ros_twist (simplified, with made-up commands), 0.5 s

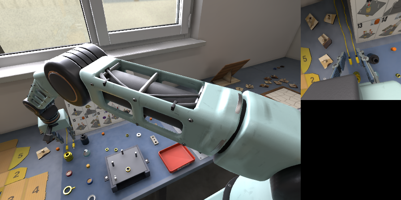R 650 402 41, 30 1 -95, 4 -100 0, 41. Base. Camera 25 206 587, 76 -31 -57, -40 -91 -4

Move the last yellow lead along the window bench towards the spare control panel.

twist: {linear: {x: 0.008, y: -0.003, z: -0.023}, angular: {x: 0.00, y: 0.00, z: 0.00}}
gripper: {position: 0.041}
cmd_vel: {linear: {x: 0.000, y: 0.000}, angular: {z: 0.000}}
